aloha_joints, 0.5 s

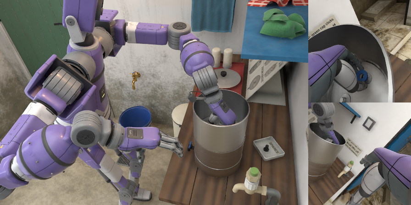R joints 147 108 -113 136 -98 57 -167, 379 -321 349, 29 10 -95, 90 30 31, 96, tips 15 -12 123, 21 106 124, 4 106 125, -13 107 122. L joints 100 11 -92 79 67 -62 54, 532 -99 200, -17 -7 -98, -91 39 14, 27, tips 15 -25 125, 24 -68 125, 6 -67 125, -10 -43 58. Torso joints 504. Base. Camera 538 -721 921, -26 70 -66, 96 25 -12
[1.746, 0.198, -1.603, 1.387, 1.170, -1.076, 0.934, 0.29, 0.015, -0.025, 0.125, 0.024, -0.068, 0.125, 0.006, -0.067, 0.125, -0.010, -0.043, 0.058, 2.568, 1.892, -1.969, 2.369, -1.710, 0.992, -2.908, 1.00, 0.015, -0.012, 0.123, 0.021, 0.106, 0.124, 0.004, 0.106, 0.125, -0.013, 0.107, 0.122, 0.504, 0.000, 0.000, 0.000]

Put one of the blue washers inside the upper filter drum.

[1.736, 0.184, -1.609, 1.371, 1.160, -1.067, 0.944, 0.13, 0.015, -0.032, 0.123, 0.023, -0.064, 0.125, 0.006, -0.065, 0.125, -0.010, -0.042, 0.058, 2.569, 1.893, -1.968, 2.369, -1.709, 0.993, -2.909, 1.00, 0.015, -0.012, 0.123, 0.021, 0.106, 0.124, 0.004, 0.106, 0.125, -0.013, 0.107, 0.122, 0.503, 0.000, 0.000, 0.000]
